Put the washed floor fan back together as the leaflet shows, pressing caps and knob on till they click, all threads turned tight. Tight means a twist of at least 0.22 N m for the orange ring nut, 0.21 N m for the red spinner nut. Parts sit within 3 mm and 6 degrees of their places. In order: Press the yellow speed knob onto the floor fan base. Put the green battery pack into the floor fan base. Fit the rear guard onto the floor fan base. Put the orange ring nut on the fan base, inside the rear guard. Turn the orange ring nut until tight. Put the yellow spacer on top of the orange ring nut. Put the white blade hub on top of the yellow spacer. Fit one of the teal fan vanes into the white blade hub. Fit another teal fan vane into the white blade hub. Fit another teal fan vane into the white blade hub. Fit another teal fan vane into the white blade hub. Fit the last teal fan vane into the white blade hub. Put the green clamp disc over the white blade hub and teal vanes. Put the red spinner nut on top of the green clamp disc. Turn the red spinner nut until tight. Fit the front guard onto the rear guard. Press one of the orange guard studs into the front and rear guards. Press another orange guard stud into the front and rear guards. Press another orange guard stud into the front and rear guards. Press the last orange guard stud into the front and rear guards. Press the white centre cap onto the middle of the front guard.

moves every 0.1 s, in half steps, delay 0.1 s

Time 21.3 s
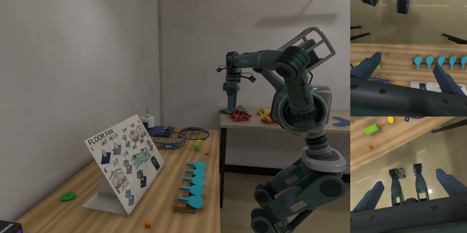C513 R587537579500600500540500592110e645496624 L568548497501600499460500408110e595494428

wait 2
L496500500502502501500
L490498502505504504500
L483498503508506508500
L478496505511508514500e510502487
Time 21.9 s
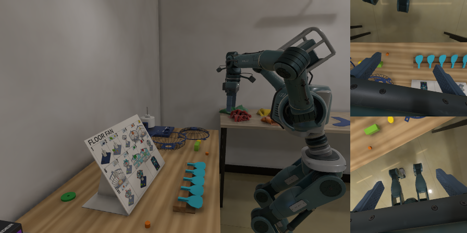C513 R587537579500600500540500592110e645496624 L566547497499600502458501409110e595495427

L471494507514510517500e514502484
L465490509515514520500e513508482
L458486510518518523500e513512480
L452480509519520530500e516514474
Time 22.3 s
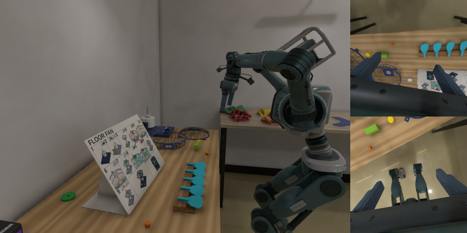C513 R587538579500600500540500592110e645495624 L559546499486598513450505414110e597496424

L448476510520522535500e515516472
L445468511520524539500e516520470
L441460509520528544500e518524469
L441450509519530550500e519528467
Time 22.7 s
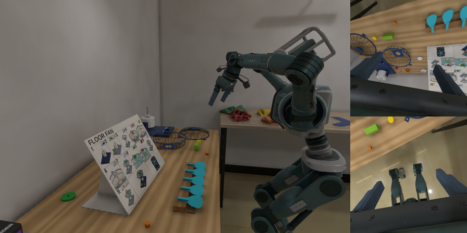C513 R586537579500600500540500592110e645495624 L548540501465588532435501424110e600499418

L444442508517532556500e517532466
L447432507515532564500e517536466
L451422502513532569500e516542463
L458414497511530573500e514548464
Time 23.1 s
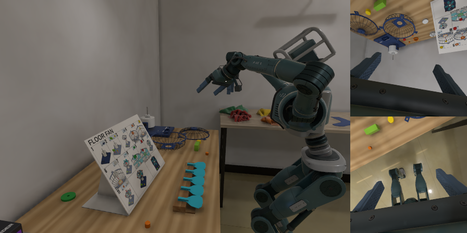C513 R587537579500600500540500592110e645496624 L535524503440558555422473443110e605508409

L466406494511528579500e513552466
L476400489508526585500e509560469
L489396484506524590500e504568471
L504402482509520589500e500570476
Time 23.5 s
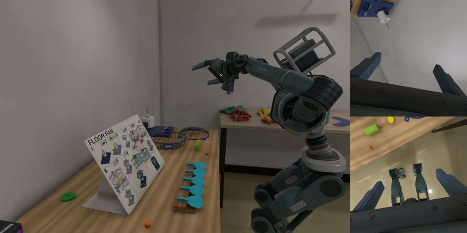C513 R587538579500600500540500592110e645496624 L529506502431518570437438454110e606517404

L513414482514516583500e495570482
L516440483519512561500e491562490
L511464485523512537500e489552495
L509476489526514520500e486544498
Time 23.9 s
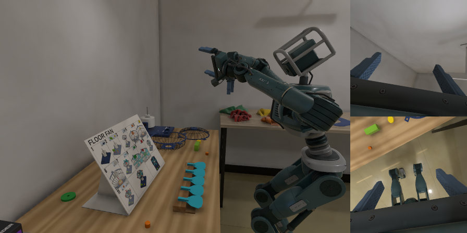C513 R586537579500600500540500592110e645496624 L532490498441475577471418451110e606531400

L511482494526518511500e482540501
L523484502523524512500e481532503
L534482508519528517500e482528507
L542488519513530521500e478526510
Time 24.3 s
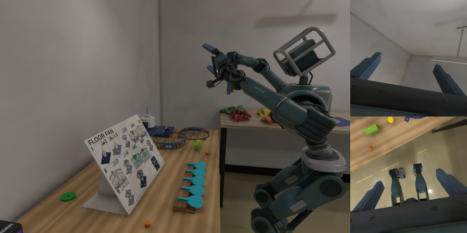C513 R587537579500600500540500592110e645496624 L536486498457455578471425441110e603540400

L550494526506530527500e472524514
Re500496500 L560498533500528539500e469518517
Re501500498 L567504541494524548500e468510518
L579512548487524558500e462506522
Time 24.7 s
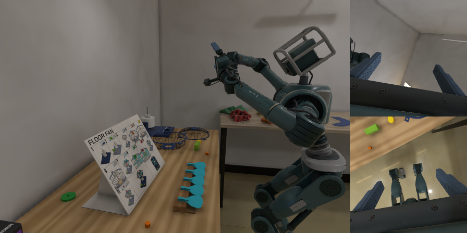C513 R586537579500600500540500592110e646495624 L549485505490446583480419445110e596545404

Re501498498 L581528554481526562500e463498525
L578542552479526558500e463494523
Re501498498 L575552548475524557500e467486525
Re497506501 L568566548471524555500e470480524
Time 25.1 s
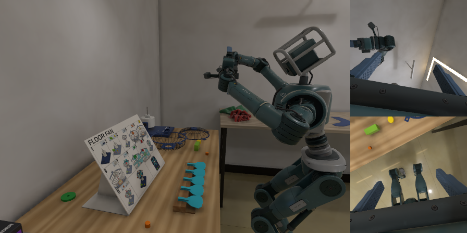C513 R586537579500600500540500592110e646495624 L564491515524459588505410457110e589545408

L562576543466524557500e471474526
L551584533464524556500e473470525
L540590524461522553500e479464523
L527592514460520550500e481462524
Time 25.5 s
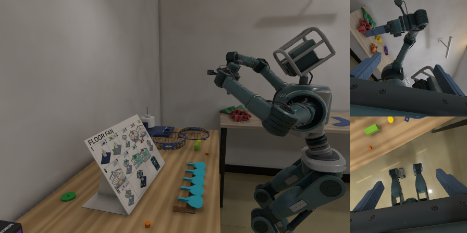C513 R587537579500600500540500592110e645496624 L577508523549497587538411476110e583539413

L515592505457518549500e484464521
L501588494455514548500e488460521
L488584484456512546500e495456517
L478576475455510541500e500452515
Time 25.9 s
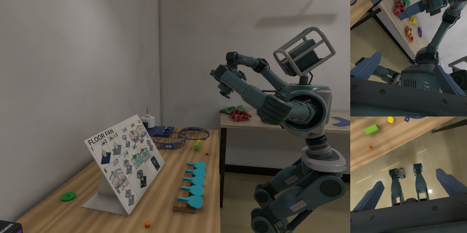C513 R587538579500600500540500592110e645496624 L579528523552543574566425496110e580531418

L471566467454508539500e502452516
L465554460455504537500e503460512
L459546454456502535500e506462511
L458536451459500532500e509462509
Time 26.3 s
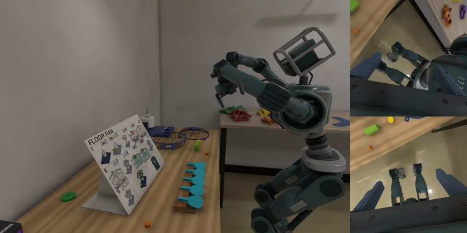C513 R587537579500600500540500592110e645496624 L572541515538577551585449514110e580522421

L457526448461498529500e512464508
L460516447464496526500e513466506
L462508448468494523500e513470506
L465502451469494521500e513470506
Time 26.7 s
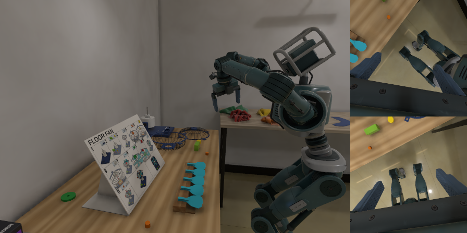C513 R587537579500600500540500592110e645496624 L563546504519594527593473526110e583514422

L467500455472494518500e511476505
L474496460476494515500e512478503
L479494462479494513500e510482502
L483492469484496511500e508486501
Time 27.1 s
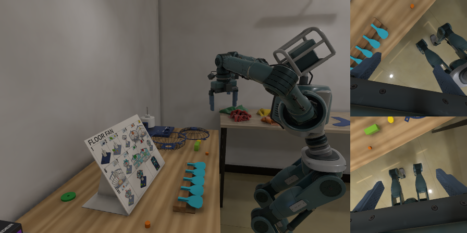C513 R587537579500600500540500592110e645496624 L556546494506599508594492534110e585509423

L486494476488496508500e506490501
L491496485491498505500e505492502
L495498491494498504500
hold
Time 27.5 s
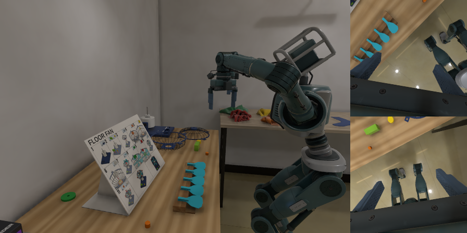C513 R587538579500600500540500592110e645496624 L554545490500600500593499536110e587506424

L500500500500500500500
hold
hold
R483524503500500500460
R464550506500502500460
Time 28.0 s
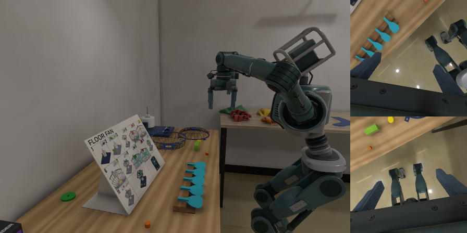C513 R586538579500600500540500592110e645496624 L554545489500600500593500537110e587506424

R448574510500504500460
R437586509500504500460e455534493
R432594509500504500460e450538489
R430598510500504500500e449544486
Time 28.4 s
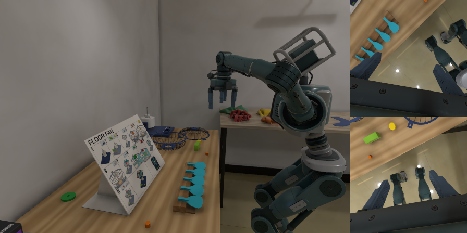C513 R574554581501600500542500591079e638502623 L554544489500600500593500537110e587506424

R431598513499504502500e448548484
R431596513501504503500
R430596510501504503500
R430596510
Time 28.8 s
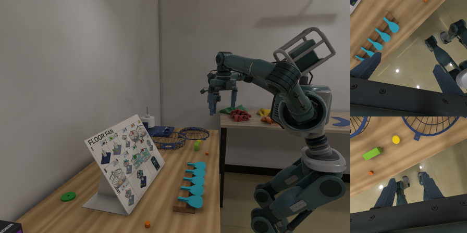C513 R559575584500600500545500589053e627512620 L554545489500600500593500537110e587506424

R432596511500504500500
R434596510
R444600508501504503500
R457602507
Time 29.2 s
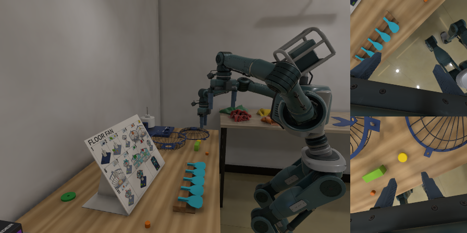C513 R545596586501600500547500588053e615527612 L554545489500600500593500537110e587506424

R476588505
R490566502
R497536501
R500512500
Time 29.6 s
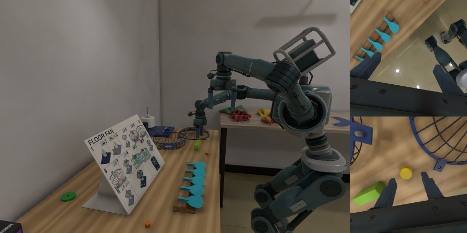C513 R540614587500600500548500588053e610540607 L554545489500600500593500537110e587506424

hold
hold
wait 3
R495508496500500500496
R490518493
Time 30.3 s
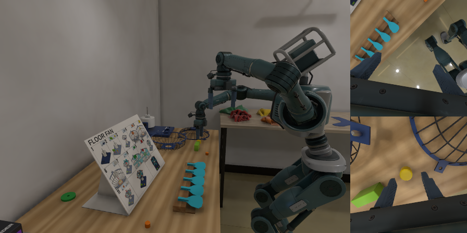C513 R540614586500600500548500588053e611540607 L554545489500600500593500537110e587506424

R492526492
R496528498
R500528500
R500526500
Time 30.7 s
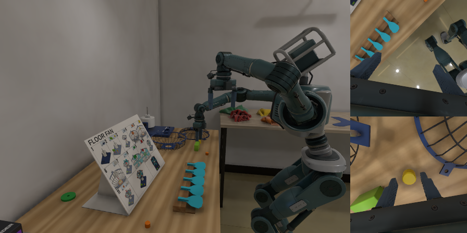C513 R539618585500600500548500588049e609544604 L554545489500600500593500537110e587506424

R500516500
hold
hold
R500500500501502498460
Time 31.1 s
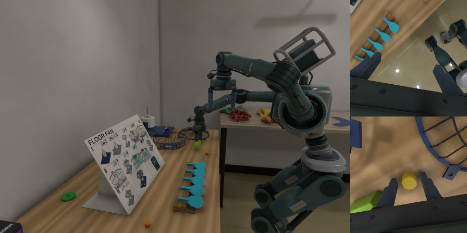C513 R539622585500600500548500588049e609546604 L554545489500600500593500537110e587506424

R500500500501502498460
R500500500500500500460
R500500500499500502461
hold
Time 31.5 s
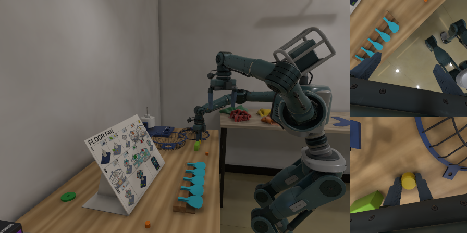C513 R539622585500600500549500587030e609546603 L554545489500600500593500537110e587506424

hold
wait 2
R508466508501502498500e504470511 Le501500498
R517432516499506497500e514444528
R539416535498516499500
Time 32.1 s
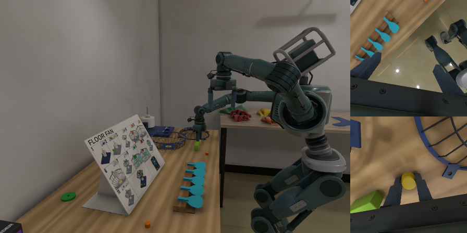C513 R540620586500600500549499587029e609544604 L554545489500600500593500537110e587506424

R562422554500524500500
R576422566500528500500
R580424566498530499500
R579424568499530497500
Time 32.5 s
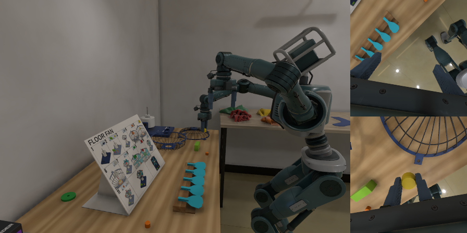C513 R551602596499600500562500579029e620528620 L554545490500600500593500537110e587506424

R579424568499530497500
R577426567501530498500e587454552
R577424567501530498500e588458543
R577424567501530498500e590466538
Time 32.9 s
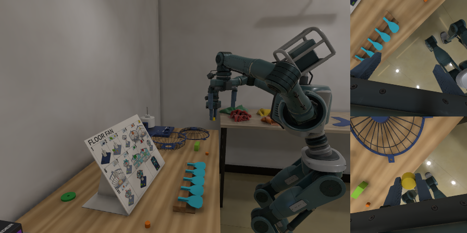C513 R568586611500600500578500563029e638517634 L554545490500600500593500537110e587506424

R579426568499530497500e590474533
R579424568499532497500
R579424568501532498500
R577424567501530498500
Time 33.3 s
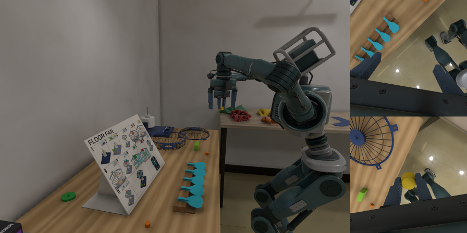C513 R585569625500600500590500543029e658512642 L554544489500600500593500537110e587506424

R578424570501530498500
R575426568501530498500
R572428565500528500500e564498504
R559444550500522500500
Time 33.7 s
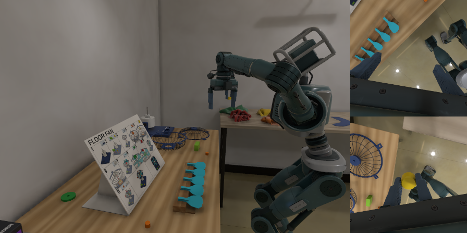C513 R604551641500600500598500520029e678511645 L554545489500600500593500537110e587506424

R543460537501516498500
R520480520501508498500
R506494507
hold
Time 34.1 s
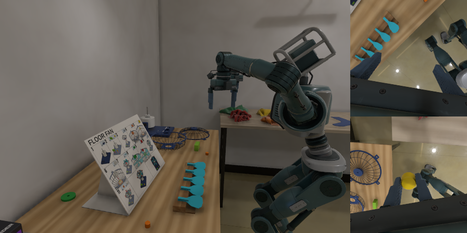C513 R611544647500600500599500511029e683512646 L554545489500600500593500537110e587506424

R500500500
hold
B502499507
B506497518
B510496531
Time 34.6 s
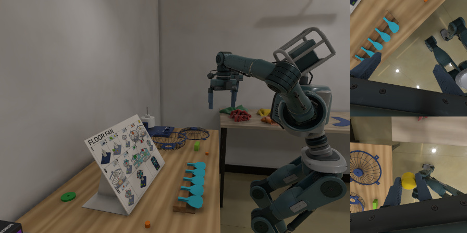C513 R610544647500600500599500511029e682512646 L554544489500600500593500537110e587506423

B513494542
B517493553
B520492562
B522491569
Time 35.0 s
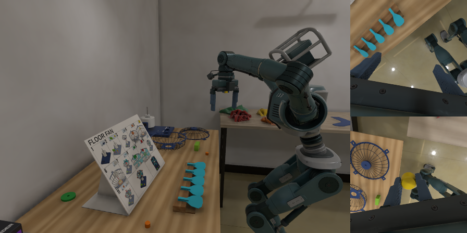C513 R591544643500600500597500523029e662512651 L554544479500600500588500548110e595506418

B524491574
B525491577
B524491576
B523491573
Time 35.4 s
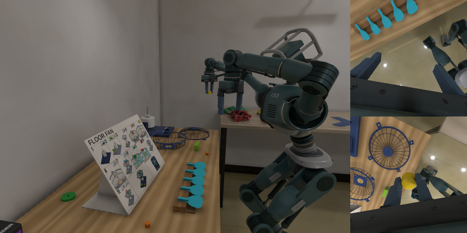C513 R557544631500600500590500544029e625512653 L557545462500600500575500566110e611506412

B522491569
B520491564
B517493555
B514494545
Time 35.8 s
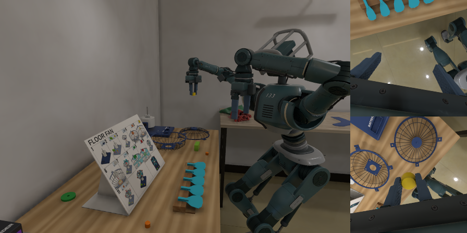C513 R528544611501600500579499562029e590512648 L564545447500600500560500580110e627506409

B511496533
B507497521
B503499509
hold
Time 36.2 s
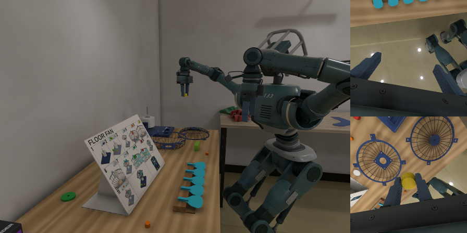C513 R515544600501600500572499570029e573512642 L568545440500600500551500586110e635506408

hold
hold
hold
R491520520
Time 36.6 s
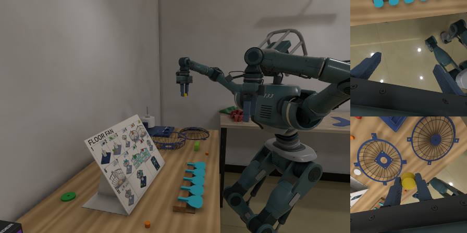C513 R515544599500600500572500570029e573512642 L568545440500600500550500586110e635506408

R480542541
R469564565
R464576576
R462580580
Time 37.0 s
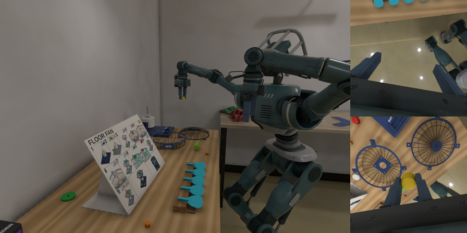C513 R510554609501600500572500570029e573519646 L568545440500600500550500586110e635506408

R462580581
R461582583
R461582583e492542508
R462580581501502503500
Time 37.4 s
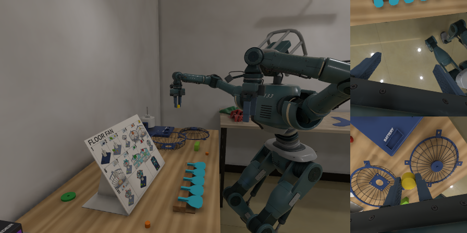C513 R503570625501600500572500570029e573525648 L568545440500600500550500586110e635506408

R462582581
R459580582
R461580579
R464586572
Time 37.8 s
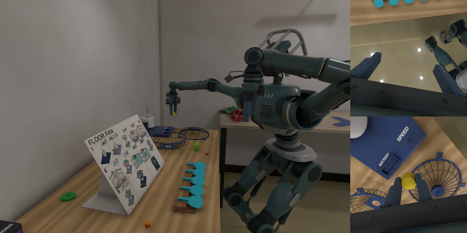C513 R494588643500600499572500569029e569532647 L568545440500600500550500586110e635506408

R468590562502500501500
R478582539
R489566515
R496536505501500503500
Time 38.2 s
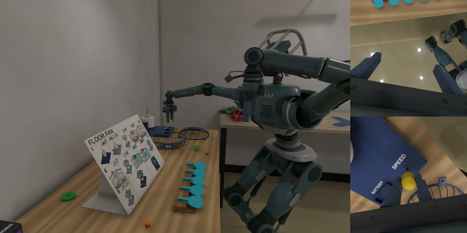C513 R488606655501600500572500569029e561539641 L568545440500600500550500586110e635506408

R498512499
hold
hold
hold
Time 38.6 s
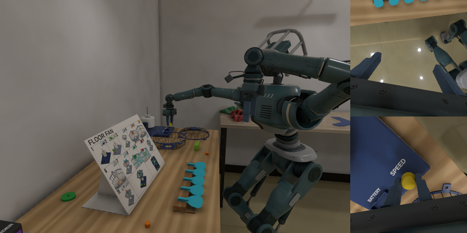C513 R488611656500600500572500569029e560541641 L568545440500600500550500586110e635506408

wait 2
R498502499
R497506497
R495508496
R497510497
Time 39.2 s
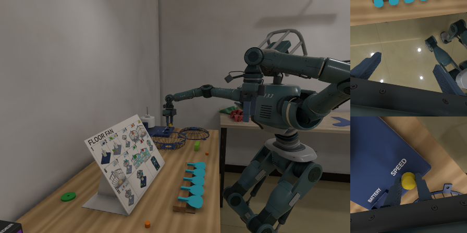C513 R488612655500600500572500569029e560542641 L568545440500600500550500586110e635506409

R498510499
R500510500
R500510500
R500512500
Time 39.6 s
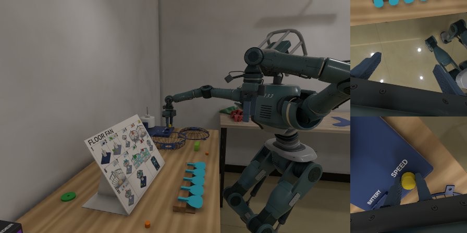C513 R487614655499600500572500569029e559543640 L568545440500600500550500586110e635506409

R500514500
R499502502
R500502500
hold
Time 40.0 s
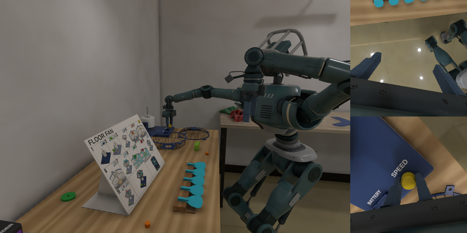C513 R487614655500600500572500569029e559543640 L568545440500600500550500586110e635506408

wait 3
R502504501
hold
R499506502
R497506501
R502506501
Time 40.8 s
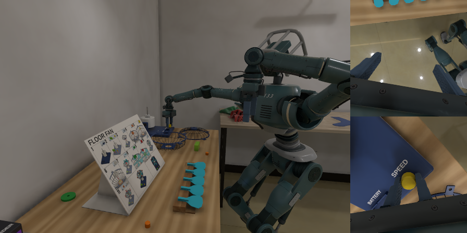C513 R487614655499600500572500569029e559543640 L568545439500600500550500586110e635506408

R507506499
hold
R503506503
R496502500498500499500
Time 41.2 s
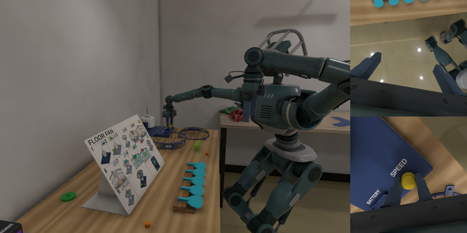C513 R488614655499600501572500569029e560542641 L568545440500600500550500586110e635506409

R493500495
R496498494
R499498493
R498498499
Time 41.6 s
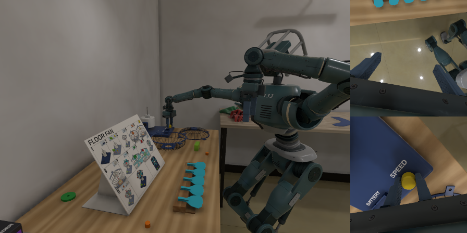C513 R487614655500600500573500569029e559543640 L568544440500600500550500586110e635506409

R498498504
hold
R498500499
R499500497
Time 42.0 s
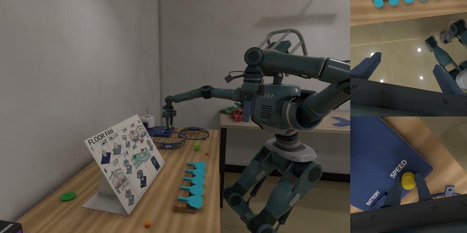C513 R487614656500600500572500569029e559543640 L568545440500600500550500586110e635506408

hold
hold
hold
R498504499
R498508499
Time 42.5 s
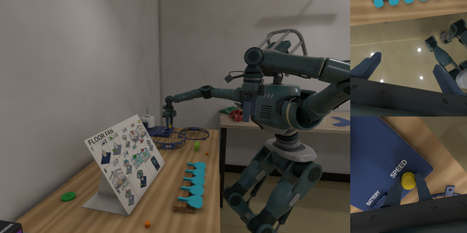C513 R487614655500600500572500569029e559543640 L568545440500600500550500586110e635506409

hold
hold
hold
R498504499
R498508499
